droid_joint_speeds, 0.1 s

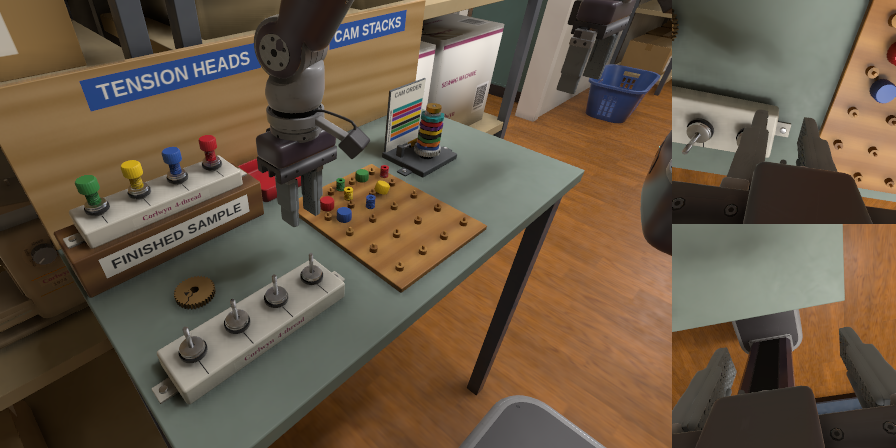R joints -6 6 20 127 0 27 6, 331 -159 212, 0 0 -100, 0 -100 0, 94. L joints 21 41 23 82 -1 34 -19, 472 349 102, -1 1 -100, 2 -100 -1, 29. Torso joints 832. Base. Camera 87 637 454, 58 -53 -62, -67 -74 1

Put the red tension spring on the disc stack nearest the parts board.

[0.00, 0.00, 0.00, 0.00, 0.00, 0.00, 0.00, 0.00, -0.51, 0.09, 0.00, -0.08, 0.00, -0.01, 0.54, 0.69, 0.000, 0.000, 0.000, 0.00]
